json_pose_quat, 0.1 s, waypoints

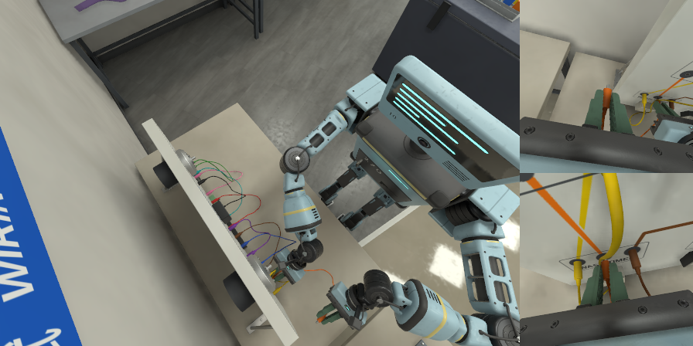R 673 49 149, 75 1 -67, 1 -100 1, 11. L 615 225 276, 75 1 -67, 1 -100 0, 12. Base. Camera 685 -2 1133, -21 -31 -93, -81 59 -1
{"right": {"position": [0.673, 0.049, 0.149], "rotation": [0.000, -0.913, -0.006, -0.408], "gripper": 0.011}, "left": {"position": [0.615, 0.225, 0.276], "rotation": [0.002, -0.913, -0.007, -0.409], "gripper": 0.012}, "base": [0.000, 0.000, 0.000]}

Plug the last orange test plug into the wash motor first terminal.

{"right": {"position": [0.687, 0.050, 0.149], "rotation": [-0.001, -0.915, -0.001, -0.404], "gripper": 0.000}, "left": {"position": [0.615, 0.225, 0.277], "gripper": 0.000}}
